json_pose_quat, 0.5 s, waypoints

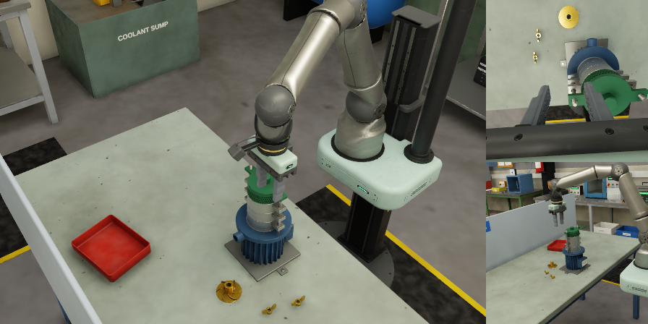R 544 130 316, 1 0 -100, -6 -100 0, 44. Base. Camera 1121 710 1117, -49 -57 -66, -76 65 1
{"arm": {"position": [0.544, 0.130, 0.316], "rotation": [0.002, -0.999, 0.032, -0.003], "gripper": 0.044}, "base": [0.000, 0.000, 0.000]}

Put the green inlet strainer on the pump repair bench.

{"arm": {"position": [0.497, 0.068, 0.312], "rotation": [0.002, -0.999, 0.034, 0.000]}, "base": [0.000, 0.001, 0.000]}
